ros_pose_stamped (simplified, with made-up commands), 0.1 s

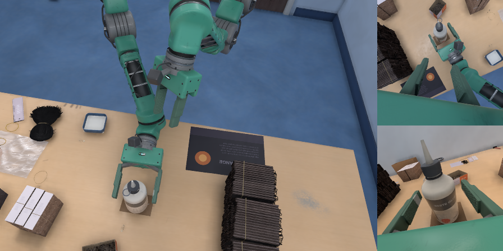R 685 75 74, 98 9 -16, 9 -100 0, 95. L 539 119 254, 42 -9 -90, -59 -78 -19, 52. Base. Camera 916 210 795, -57 -5 -82, -20 98 8
right_pose: {position: {x: 0.6853, y: 0.0751, z: 0.0742}, orientation: {x: -0.760, y: -0.035, z: -0.648, w: 0.031}}
right_gripper: {position: 0.0948}
left_pose: {position: {x: 0.5389, y: 0.1191, z: 0.2544}, orientation: {x: -0.919, y: 0.328, z: -0.217, w: 0.027}}
left_gripper: {position: 0.0519}
base: {forward: 0.0000, left: 0.0000, turn_left: 0.000}

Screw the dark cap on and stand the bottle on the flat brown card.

right_pose: {position: {x: 0.6488, y: 0.0709, z: 0.0871}, orientation: {x: -0.759, y: -0.035, z: -0.649, w: 0.031}}
left_pose: {position: {x: 0.5382, y: 0.1189, z: 0.2541}, orientation: {x: -0.919, y: 0.328, z: -0.217, w: 0.027}}
base: {forward: 0.0000, left: -0.0001, turn_left: 0.000}
